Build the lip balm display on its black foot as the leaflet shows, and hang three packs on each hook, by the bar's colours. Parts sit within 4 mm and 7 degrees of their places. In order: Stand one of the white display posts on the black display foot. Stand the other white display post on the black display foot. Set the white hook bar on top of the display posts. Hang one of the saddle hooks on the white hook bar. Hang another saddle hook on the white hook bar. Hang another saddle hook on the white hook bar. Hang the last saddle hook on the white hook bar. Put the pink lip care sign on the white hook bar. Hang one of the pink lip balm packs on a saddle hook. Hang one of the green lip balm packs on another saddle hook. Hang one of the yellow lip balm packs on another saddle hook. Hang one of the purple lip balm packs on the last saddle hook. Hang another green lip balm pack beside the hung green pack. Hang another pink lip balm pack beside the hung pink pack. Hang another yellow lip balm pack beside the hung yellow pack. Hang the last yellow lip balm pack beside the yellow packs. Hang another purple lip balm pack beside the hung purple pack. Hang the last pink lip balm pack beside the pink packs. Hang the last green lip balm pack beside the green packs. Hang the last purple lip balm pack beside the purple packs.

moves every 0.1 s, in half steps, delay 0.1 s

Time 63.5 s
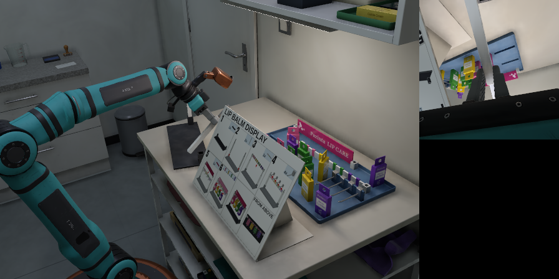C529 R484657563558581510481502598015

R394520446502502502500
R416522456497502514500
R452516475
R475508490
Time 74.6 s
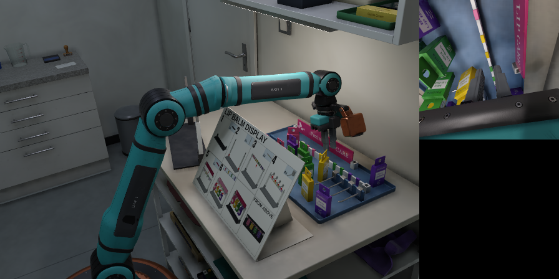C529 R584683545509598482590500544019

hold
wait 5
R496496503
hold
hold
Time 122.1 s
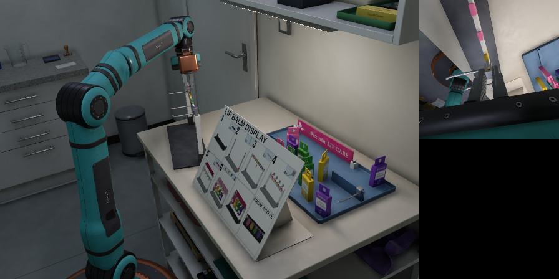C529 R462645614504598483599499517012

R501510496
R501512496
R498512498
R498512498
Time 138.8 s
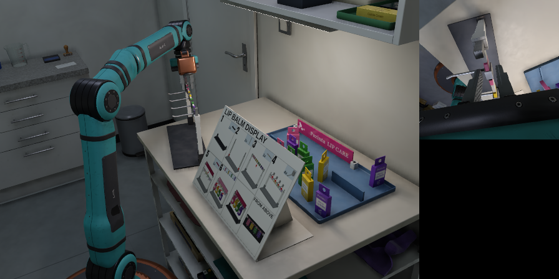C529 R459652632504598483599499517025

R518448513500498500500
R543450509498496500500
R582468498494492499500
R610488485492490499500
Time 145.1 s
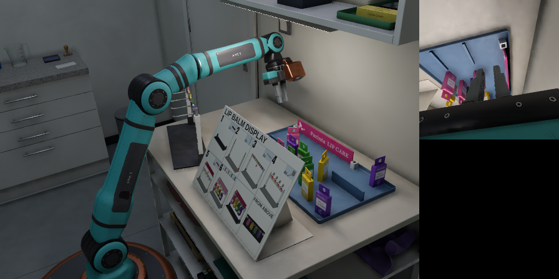C529 R557668616517593466590500544017

R561546485
R543532481
R523516485
hold
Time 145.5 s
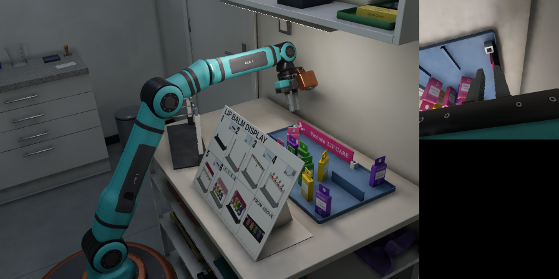C529 R568677614516593466590500543017

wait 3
R498498499
hold
R497498501
hold
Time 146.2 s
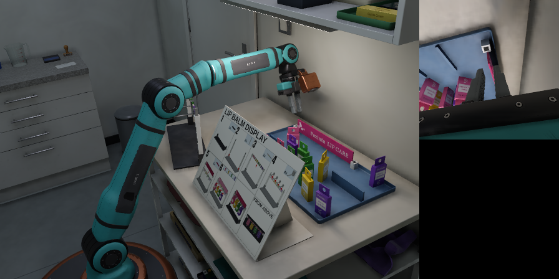C529 R569678613517593466590500544017

R497498501
hold
hold
R506500483
R515500465
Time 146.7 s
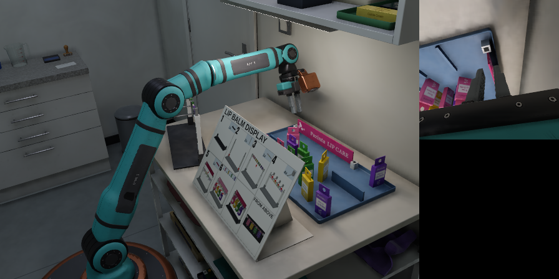C529 R569678613517593466590500544017

R528502438
R537504420
R543504407
R545506406
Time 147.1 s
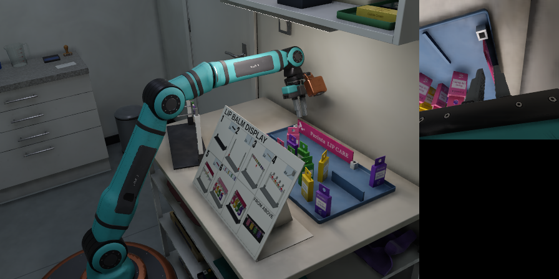C529 R574679603516593466590500544017

R544506406
R542508409
R538510416
R535514424
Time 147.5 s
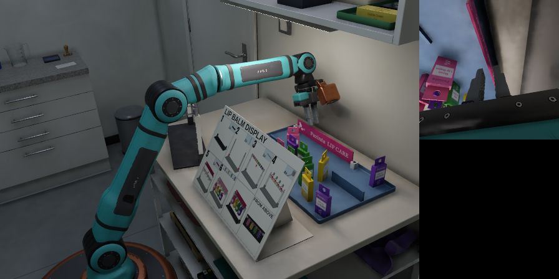C529 R582681588516593466590500544017

R527524440
R521534452
R513540469
R509538478
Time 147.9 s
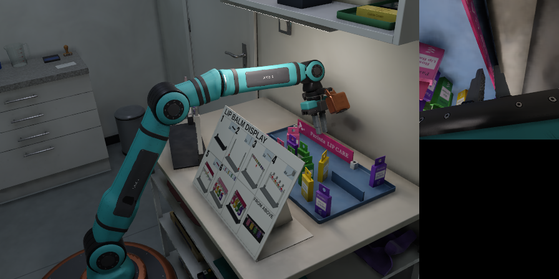C529 R587686577516593466590500544017

R503526488
R500512496500498500500
hold
hold
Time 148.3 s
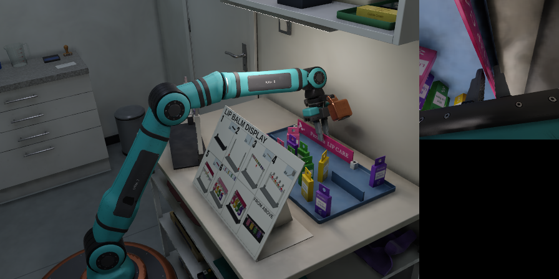C529 R588690575516593466590500544017

hold
hold
R497496501
R496496503
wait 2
R497496501
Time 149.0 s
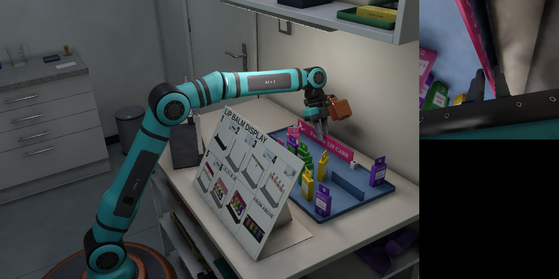C529 R588690575516593466590500544017

hold
hold
R497496501500500500483
hold
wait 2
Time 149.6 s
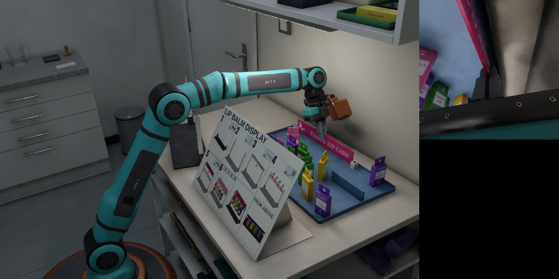C529 R588690575516593466590500544003

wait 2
R497476501
R496452500
R487422503
R476400504499502497500
R455394509498504499500
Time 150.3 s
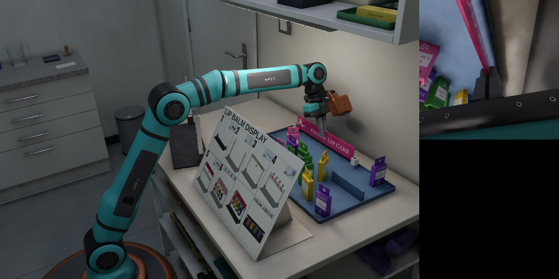C529 R587685576516593466590500544003

R435396515500506500500
R414408521500506500500
R400418524500506500500
R389430526500506500500
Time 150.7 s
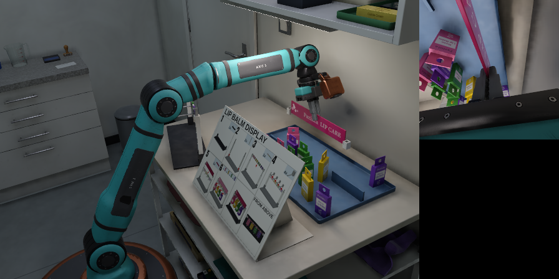C529 R578668578516593466591500542003

R380440527500508500500
R376448528500508500500
R370452529500508500500
R369454530502508501500
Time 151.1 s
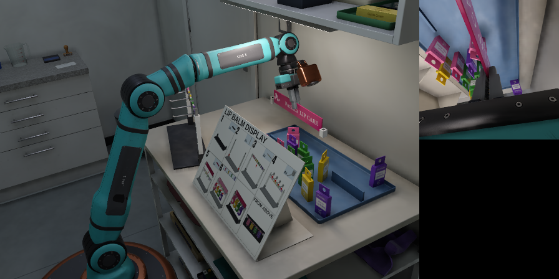C529 R559658582515592465592499538003

R369456532501510503500
R368456530501510503500
R369456530499510502500
R369456530500508500500
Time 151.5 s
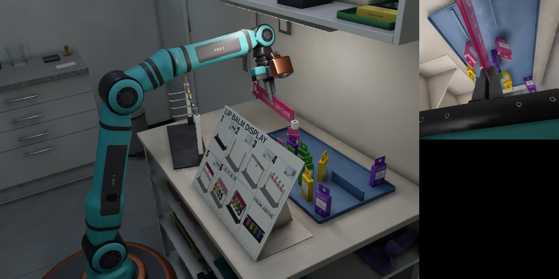C529 R538651587513593464594500533003

R370454530500508500500
R369456529502508501500
R369456530501508503500
R368456529501508502500
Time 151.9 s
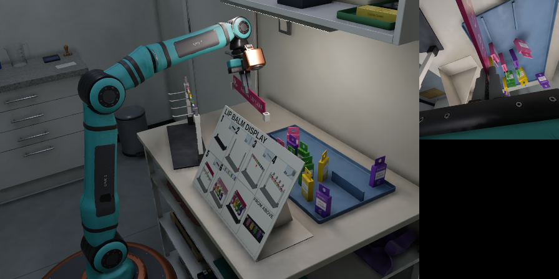C529 R516643592512592464596499529003

R369456529499510502500
R370458529499510502500
R373458529500510500500
R378462528502508500500
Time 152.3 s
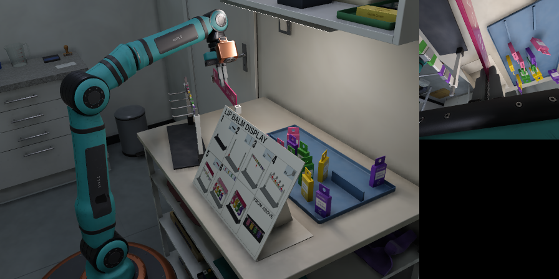C529 R494637597509592463597499523003

R383464527502508500500
R391472524502506502500
R401478523502506502500
R421492517
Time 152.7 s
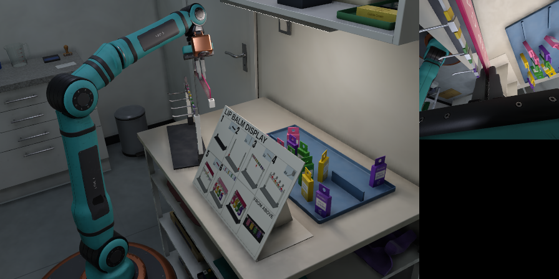C529 R474631602508593463598499519003

R445502512500504502500
R470506507
hold
hold
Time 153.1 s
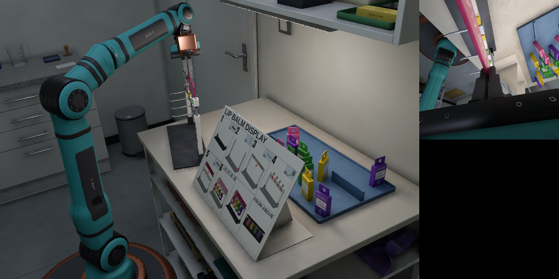C529 R464631605507593463599500517003

hold
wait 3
R501498494
hold
hold
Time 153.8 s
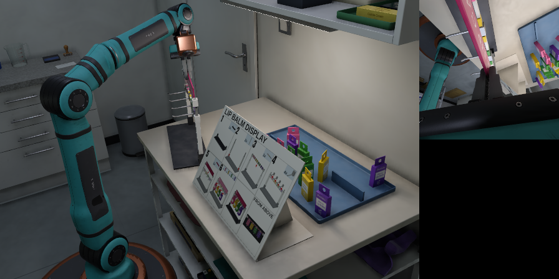C529 R463631605506593463599500517003

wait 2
R498498498
R499500496502500500500
R499502496
R499506496
